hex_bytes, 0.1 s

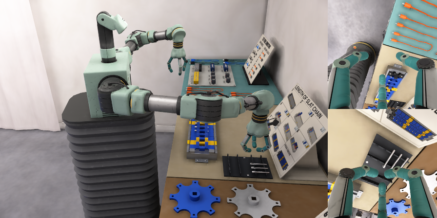R 364 726 1002, -1 100 0, -15 0 -99, 25, tips 0 -19 133, 12 7 133, -25 14 133. L 68 593 1681, 0 100 0, 77 0 63, 72, tips 0 44 146, 38 -22 147, -38 -22 146. Base. Camera 807, -2 45 89, 100 4 0

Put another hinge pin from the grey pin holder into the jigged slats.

80781089A800800800E2B80080080080080080083E7D77FB8008008008008008007D7800800800800800800800800800800800800
